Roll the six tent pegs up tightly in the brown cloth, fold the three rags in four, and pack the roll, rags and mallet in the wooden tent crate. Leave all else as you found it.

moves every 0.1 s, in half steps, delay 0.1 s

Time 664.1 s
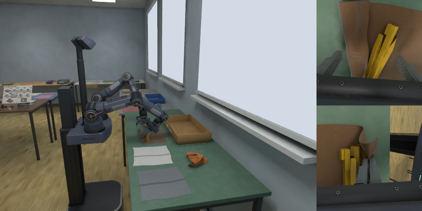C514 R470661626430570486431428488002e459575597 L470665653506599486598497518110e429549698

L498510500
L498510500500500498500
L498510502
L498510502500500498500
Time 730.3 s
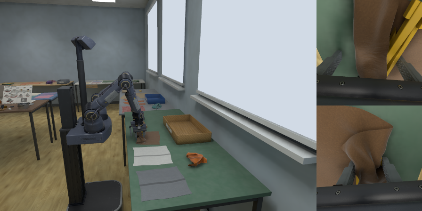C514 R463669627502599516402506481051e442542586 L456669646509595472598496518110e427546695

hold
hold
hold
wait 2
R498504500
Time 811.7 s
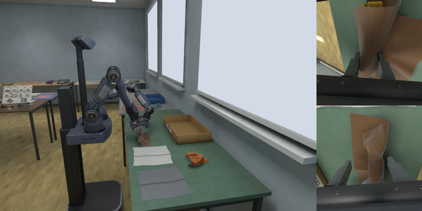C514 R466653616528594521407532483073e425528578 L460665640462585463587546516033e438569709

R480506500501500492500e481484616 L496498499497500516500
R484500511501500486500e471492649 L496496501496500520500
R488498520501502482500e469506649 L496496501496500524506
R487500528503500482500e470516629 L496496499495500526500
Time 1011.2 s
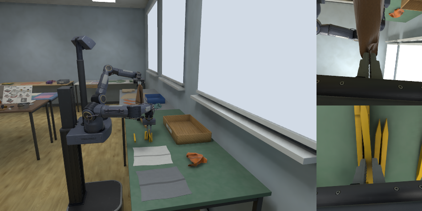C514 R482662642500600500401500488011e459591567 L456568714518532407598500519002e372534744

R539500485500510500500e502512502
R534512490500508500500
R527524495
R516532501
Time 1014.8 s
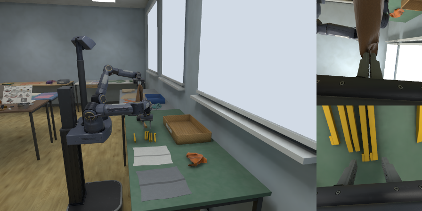C514 R475661666500600500400500498050e462591589 L456568714518532407598500519002e372534744

hold
R498510498
R496522499
R496528499502502500500
R498526498502502500497
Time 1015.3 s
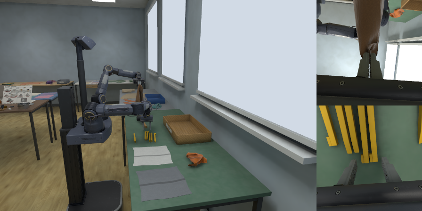C514 R474664666500600500400500498050e462592589 L456568714518532407598500519002e372534744

R496528497e500524500 Le504502503
R496524499
R498514498
hold
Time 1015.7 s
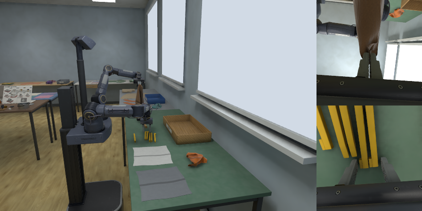C514 R474670666500600500400500498047e463596589 L456568714518532407598500519002e372534744

R498500498
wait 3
R498498498500500500460
R498498498500500500460
R498498498500500500460
R498498498500500500460
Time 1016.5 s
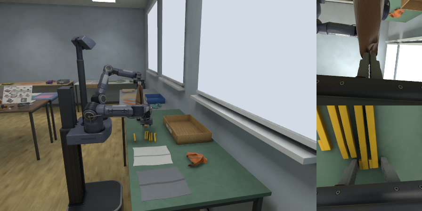C514 R474670666500600500400500498043e463597589 L456568714518532407598500519002e372534744

R498498498500500500465
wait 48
R491492494500496500500
R481488490500494500500
R474490485500492500500
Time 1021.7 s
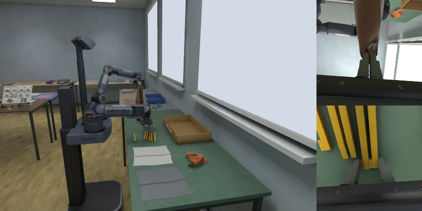C514 R474670666500600500400500497035e463596589 L456568714518532407598500519002e372534744

R473494483500492500500
R475498483500490500500
R475498483500490500500
R475498483500490500500e499502484
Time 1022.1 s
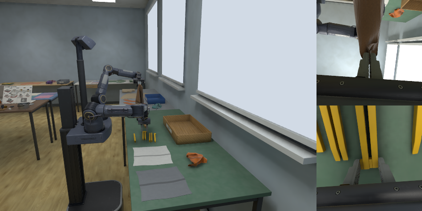C514 R468668663500600501400500491035e462594586 L456568714518532407598500519002e372534744

R473498481500490500500e499504484
R473498483498492500500e500502488
R475500483498492500500
R477506484500492500500
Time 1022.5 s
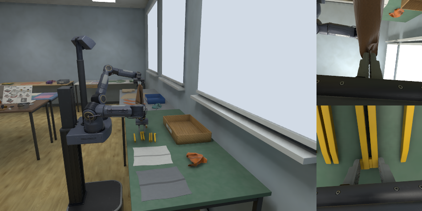C514 R463668659500600500401500484035e462594582 L456568714518532407598500519002e372533744

R478510486
R487506492500498500500
hold
hold
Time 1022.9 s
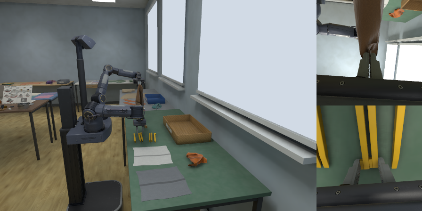C514 R459670657500600500402500480035e462595580 L456568714518532407598500519002e372533744

hold
R498498498500500500510
R498498498500500500509
hold
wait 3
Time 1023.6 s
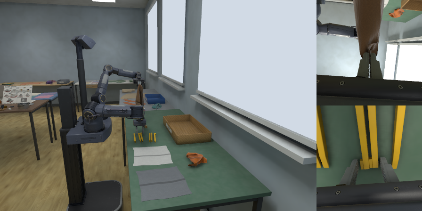C514 R459670657500600500402500480044e462595580 L456568714518532407598500519002e372533744

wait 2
R498488502
R497476506
R497470508
R497472508500500500480
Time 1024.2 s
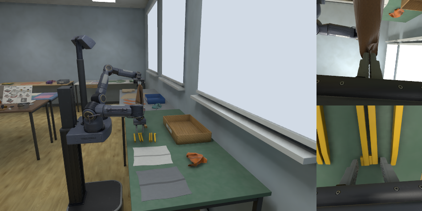C514 R459667658500600500402500480044e462593581 L456568714518532407598500519002e372533744

R499480514
R505490519500500500460
R508496524500500500460e502506525
R508498524500500500460e502510525
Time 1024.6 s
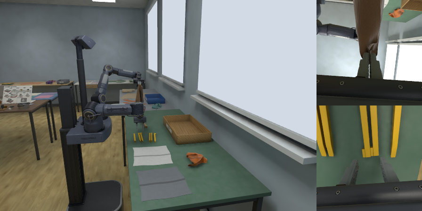C514 R460663661500600500402500480037e462591584 L456568714518532407598500519002e372533744

R503498515500500500470
hold
hold
hold
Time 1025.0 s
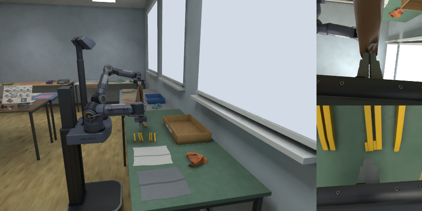C514 R460663664500600500402500480000e462592587 L456568714518532407598500519002e372534744

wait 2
R500508498
R500516498
R501520496
R501518496
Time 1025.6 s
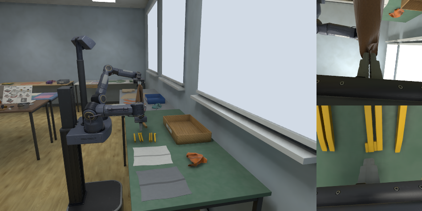C514 R461665664500600500402500480000e462593587 L456568714518532407598500519002e372534744

R500518498502500498500
R500518498
hold
R498502498
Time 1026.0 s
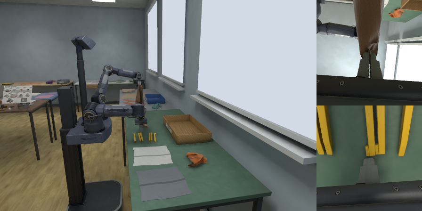C514 R461669664500600500402500480000e463595587 L456568714518532407598500519002e372534744

hold
hold
R499498494
R500498490
R501500486e499504492
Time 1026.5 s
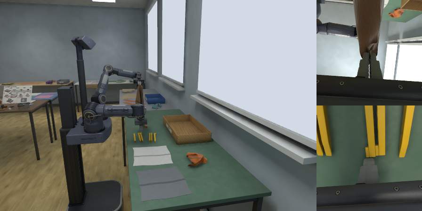C514 R461670664500600500402501480000e463595587 L456568714518532407598500519002e372534744

R501500486e500510490
R503498486e499508492
R503498486e499500494
R501500486
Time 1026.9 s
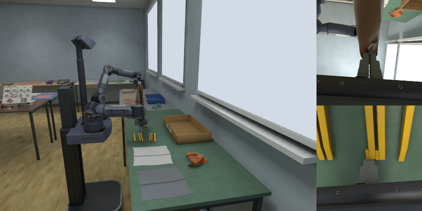C514 R462670661500600500402500480000e462595584 L456568714518532407598500519002e372533744

R501498486
R501498486500500502500
R501498486
R500500488
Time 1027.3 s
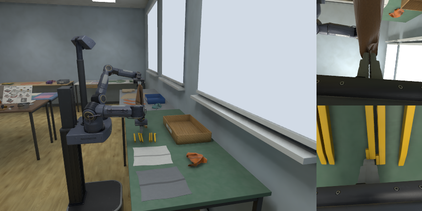C514 R462670659500600500402500480000e462595582 L456568714518532407598500519002e372533744

R500500490
R499498492
hold
hold
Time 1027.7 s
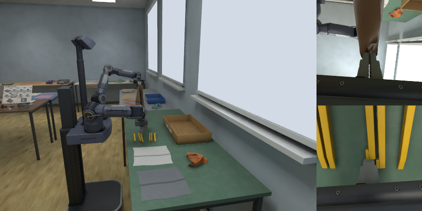C514 R463670657500600500402500480000e462595580 L456568714518532407598500519002e372533744

hold
R498484502500502500518
R497470504500502498536
R496466499
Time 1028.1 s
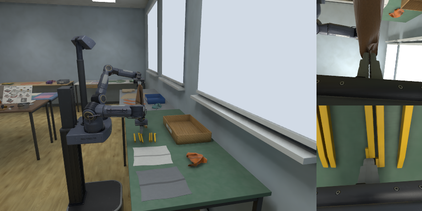C514 R463668657500600500402500481000e462594580 L456568714518532407598500519002e372533744

R496472491498500500540e499492496
R494482479498500500540
R494492466500500500540
R495496460502500500540
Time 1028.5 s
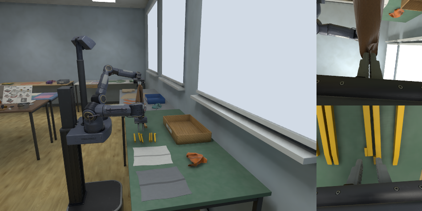C514 R462663655501600499402500481033e462591579 L456568714518532407598500519002e372534744

R495496460500500500540
R493496462500500500529
R493496462500500500523
R495498460e490500464
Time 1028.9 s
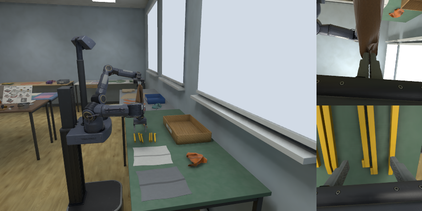C514 R461662647500600500402500481090e460589571 L456568714518532407598500519002e372534744

R495502460500500500505e490504466
R497506463e490504468
R497510463500500500503
R496512467
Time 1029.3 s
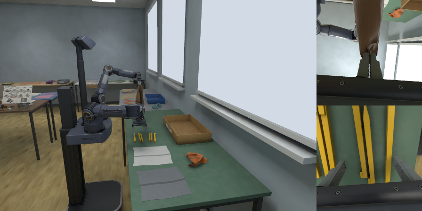C514 R460663639500600500402500481100e458589563 L456568714518532407598500519002e372534744

R497516473
R499524484
R499530494
R498522500
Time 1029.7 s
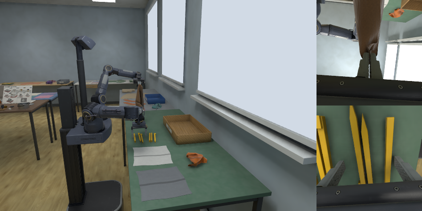C514 R460668634500600500402500481100e456590558 L456568714518532407598500519002e372534744

hold
hold
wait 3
R500498498500498500500
R504496499
